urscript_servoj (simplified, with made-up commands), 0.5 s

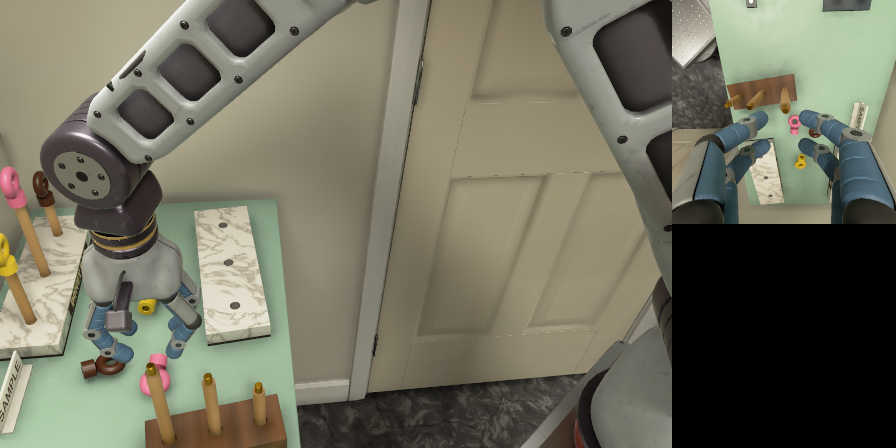R joints -37 33 102 -1 44 -18, 680 332 224, 1 0 -100, 57 82 0, 33, tips 18 -25 147, 18 25 146, -18 25 146, -18 -25 146. Torso joints 501. Base. Camera 261 481 758, 52 -54 -66, -68 -73 6
servoj([-0.6402, 0.5751, 1.7889, -0.0103, 0.7741, -0.3117])
rq_move(187)
set_thumb([0.018, -0.025, 0.147])
set_index([0.018, 0.025, 0.146])
set_middle([-0.018, 0.025, 0.146])
set_ring([-0.018, -0.025, 0.146])
set_torso([0.501])
set_base([0.000, 0.000, 0.0000])

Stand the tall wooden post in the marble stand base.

servoj([-0.6419, 0.6256, 1.7970, -0.0110, 0.7156, -0.3093])
rq_move(197)
set_thumb([0.018, -0.021, 0.146])
set_index([0.018, 0.022, 0.146])
set_middle([-0.018, 0.022, 0.146])
set_ring([-0.018, -0.022, 0.146])
set_base([0.000, 0.000, -0.0001])
